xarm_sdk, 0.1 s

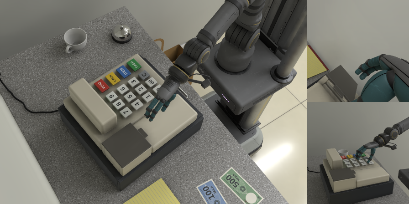R 534 141 1122, 45 12 -88, 85 23 47, 60, tips 12 3 104, 18 76 105, 4 75 105. Camera 894 579 2140, -31 -40 -86, -83 55 5
arm.set_servo_cartesian([533.8, 140.7, 1122.1, 152.2, -0.1, 105.4])
arm.set_gripper_position(633)
arm.move_thumb(12.3, 2.6, 104.5)
arm.move_index(17.8, 76.0, 105.1)
arm.move_middle(3.7, 74.5, 105.0)

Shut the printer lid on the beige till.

arm.set_servo_cartesian([510.5, 138.2, 1144.1, 151.5, 0.3, 105.9])
arm.set_gripper_position(641)
arm.move_thumb(12.4, 3.2, 104.4)
arm.move_index(17.7, 76.1, 105.1)
arm.move_middle(3.7, 76.0, 104.9)
